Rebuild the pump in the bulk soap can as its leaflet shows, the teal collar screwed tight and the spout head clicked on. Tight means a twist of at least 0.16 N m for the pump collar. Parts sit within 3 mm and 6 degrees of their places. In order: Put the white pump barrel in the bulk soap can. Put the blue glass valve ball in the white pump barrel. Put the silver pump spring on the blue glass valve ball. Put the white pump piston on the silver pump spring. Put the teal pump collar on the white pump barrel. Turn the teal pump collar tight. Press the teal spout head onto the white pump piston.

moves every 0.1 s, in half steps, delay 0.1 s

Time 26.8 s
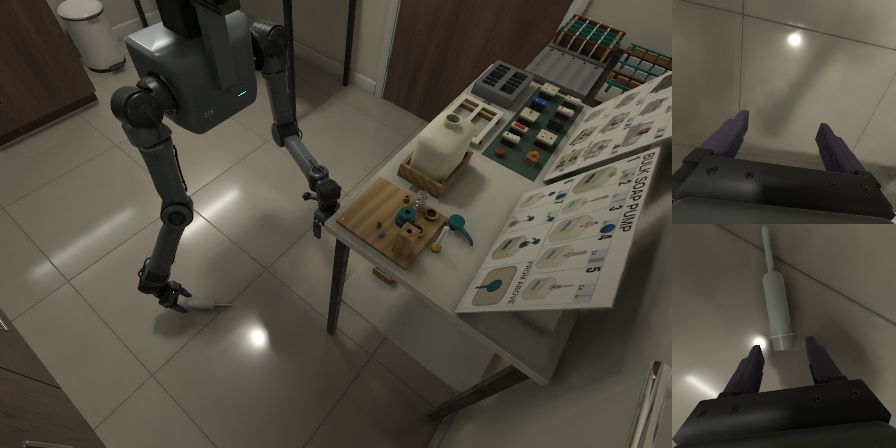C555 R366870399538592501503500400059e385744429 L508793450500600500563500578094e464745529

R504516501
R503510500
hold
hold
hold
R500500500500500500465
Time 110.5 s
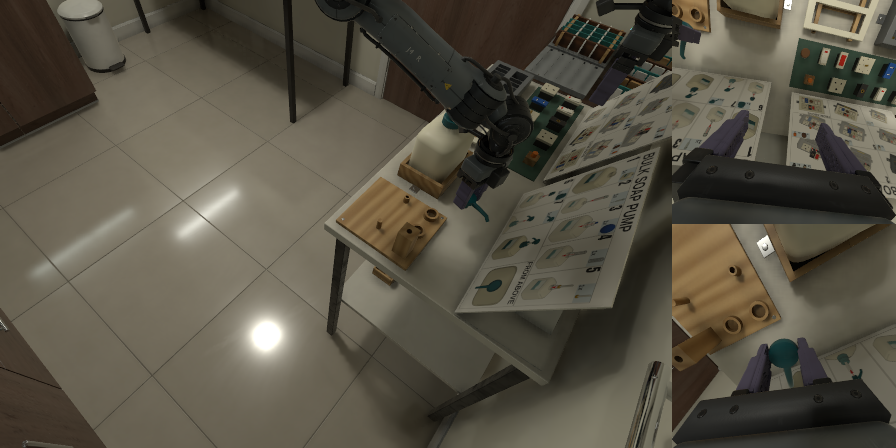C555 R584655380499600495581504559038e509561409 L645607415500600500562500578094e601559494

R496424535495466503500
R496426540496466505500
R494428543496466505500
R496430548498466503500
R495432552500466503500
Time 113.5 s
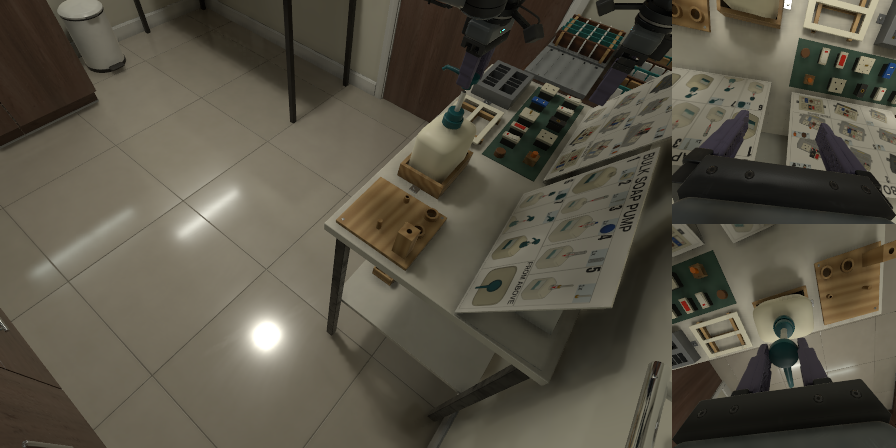C555 R579613426500600500430500429038e498558437 L645607415500600500562500578094e601559494

R500500500500500500500
hold
hold
hold
R500502500
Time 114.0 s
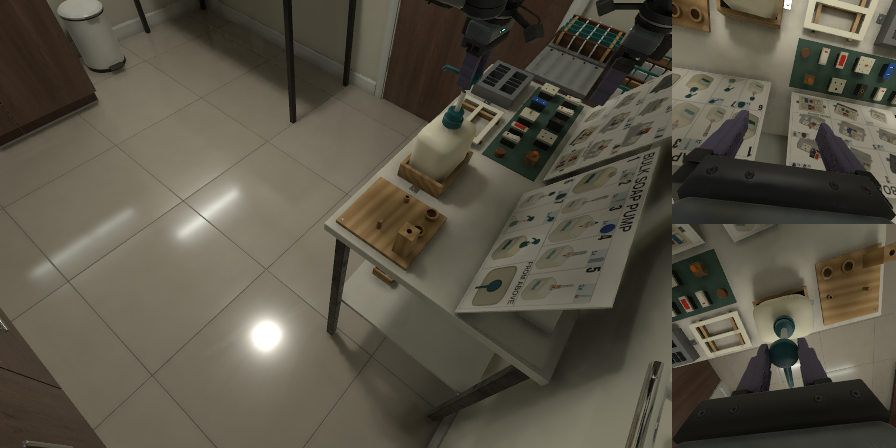C555 R579613426500600500430500428038e499558437 L645607415500600500562500578094e601559494

R500506500
R499512502
R499516502
R498518499
R500516500
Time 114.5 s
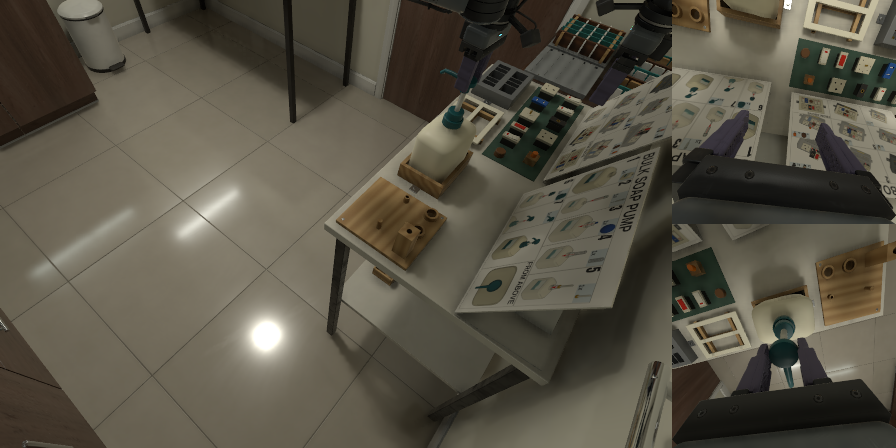C555 R579616426500600500430500428038e498559433 L645607415500600500562500578094e601559494

R500516500
R500512500
R500506500
hold
hold
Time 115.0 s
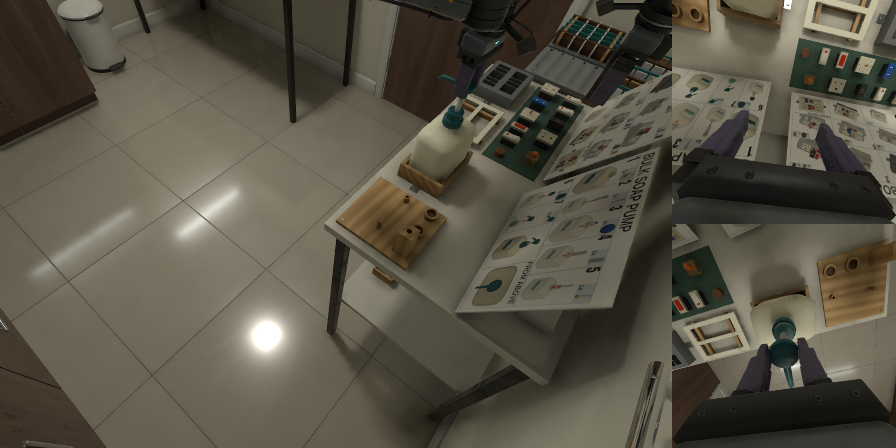C555 R579619426500600500430500428038e498560428 L645607415500600500562500578094e601559494

hold
R500506500
R500512500
R499516502
R499520502
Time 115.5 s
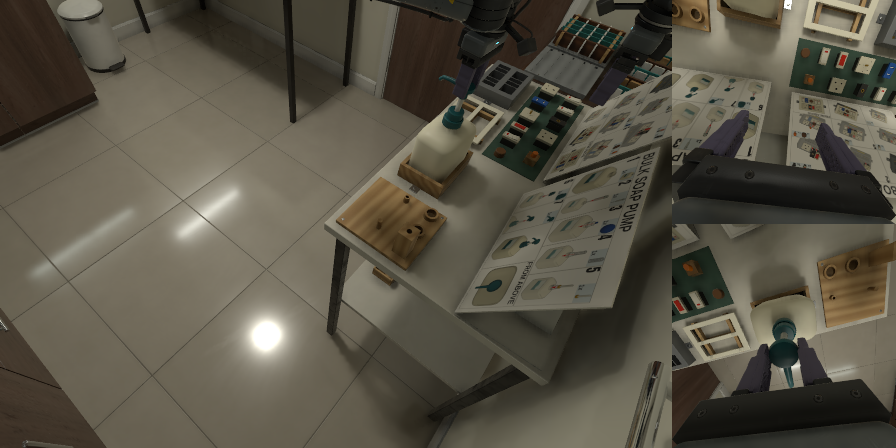C555 R579619426500600500430500428038e498560427 L645607415500600500562500578094e601559494

R497520500
R497518500
R497510500
R499498502
R499482502
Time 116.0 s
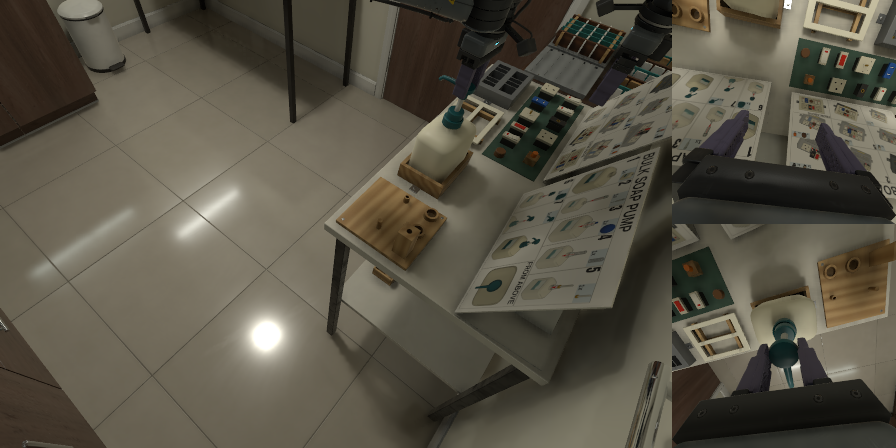C555 R579619426500600499430500428038e498560426 L645607415500600500562500578094e601559494

R500466500
R500468500
R498478499
R498486499
R499492502
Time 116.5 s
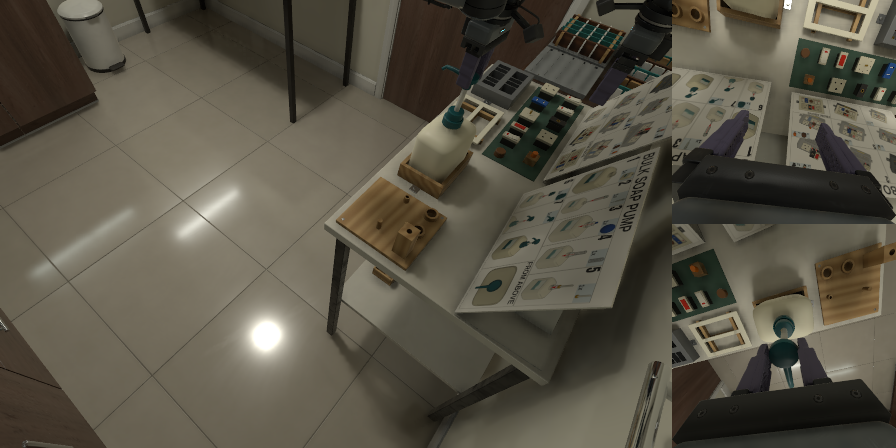C555 R579613426500600500430500428038e498558437 L645607415500600500562500578094e601559494

R500494500
hold
hold
R502504501
R502516501
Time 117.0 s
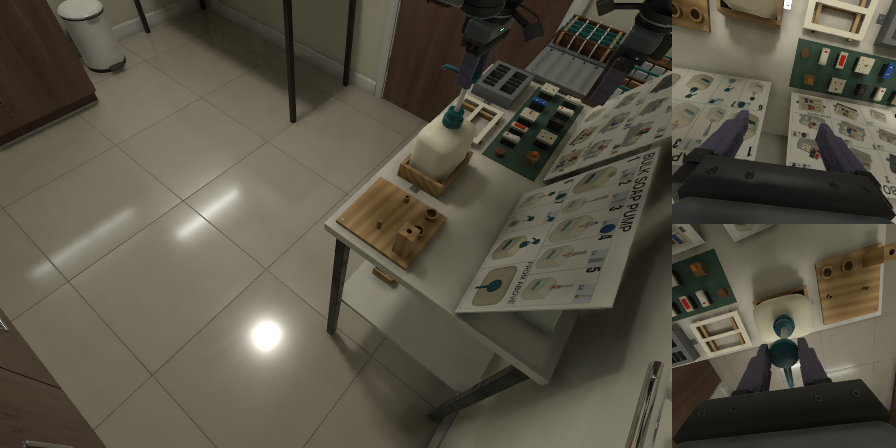C555 R579613426500600500430500428038e498558438 L645607415500600500562500578094e601559494

R500526500
R498530499
R498524499
R498514499
R499506502
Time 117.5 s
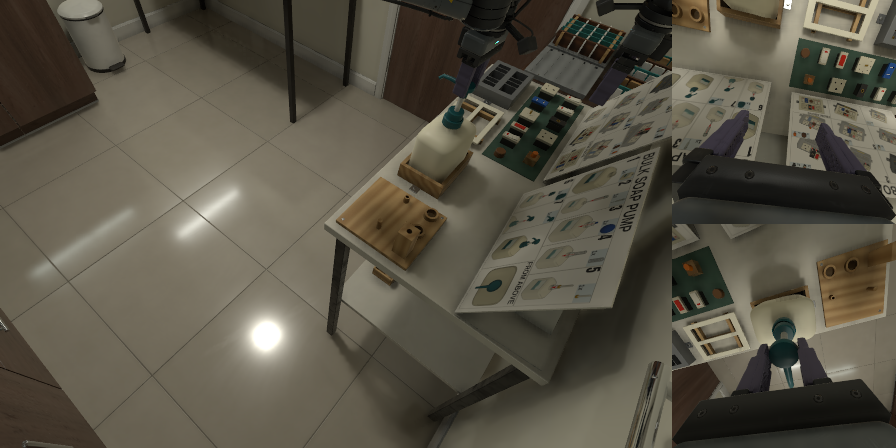C555 R579619426500600500430500428038e498560428 L645607415500600500562500578094e601559494

hold
hold
R500500500500500500522
hold
hold
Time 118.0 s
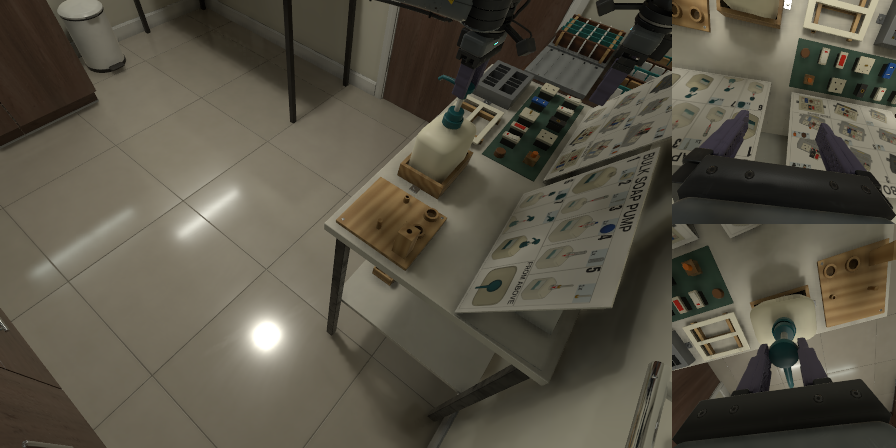C555 R579619426500600500430500428038e498560427 L645607415500600500562500578094e601559494

hold
hold
hold
hold
hold
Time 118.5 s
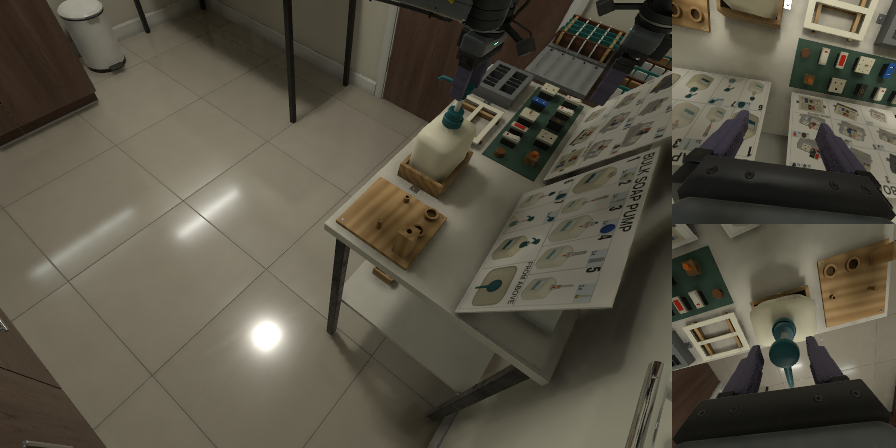C555 R579619426500600500430500428060e498560427 L645607415500600500562500578094e601559494

R500490500
R500478500
R492462504
R479452504
R457460509
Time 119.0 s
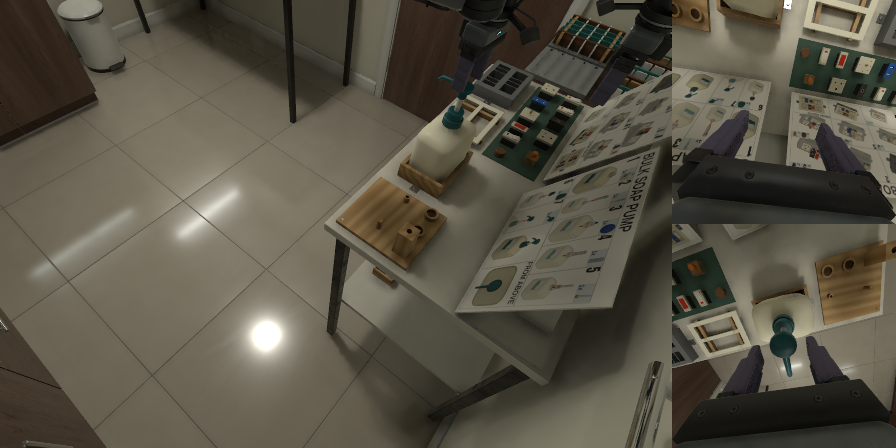C555 R577613427500600500430500428060e497559435 L645607415500600500562500578094e601559494

R437474512
R423492513e419478487
R421508516e410480452
R418518517e415480427
R422522518e427480399
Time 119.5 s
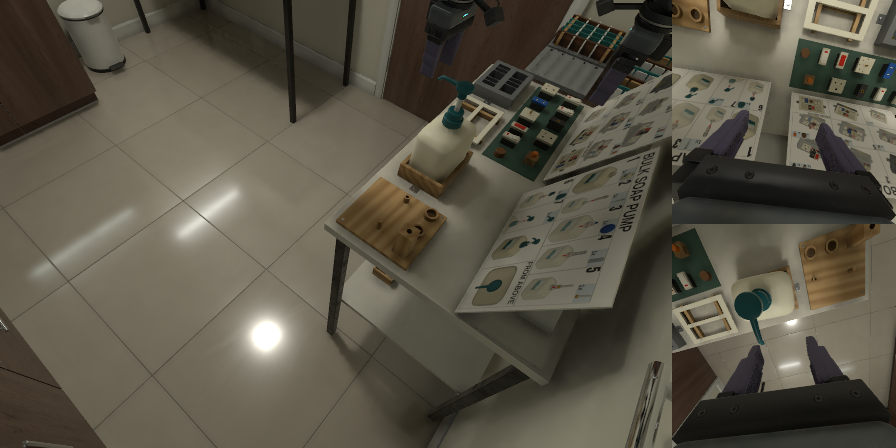C555 R558609430500600499430500428060e480552437 L645607415500600500562500578094e601559494

R428526517
R436528516
R453524511
R466518504
R482512501
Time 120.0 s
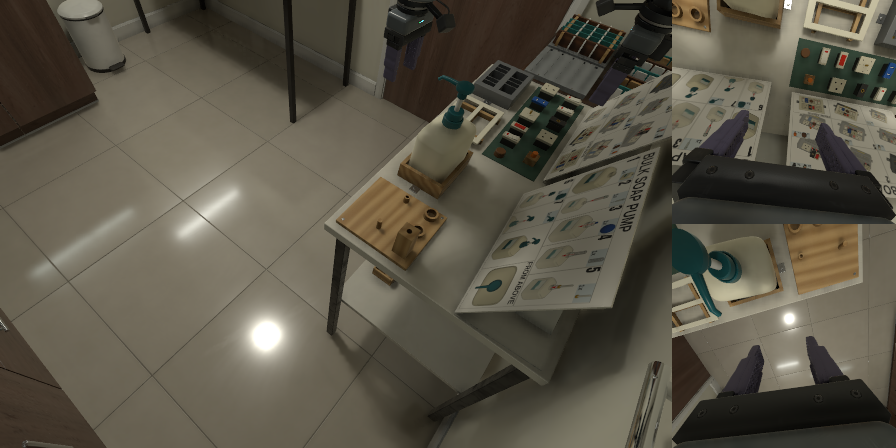C555 R541615434500600499430500428060e470548400 L645607415500600500562500578094e601559494

hold
hold
R500500503
hold
hold
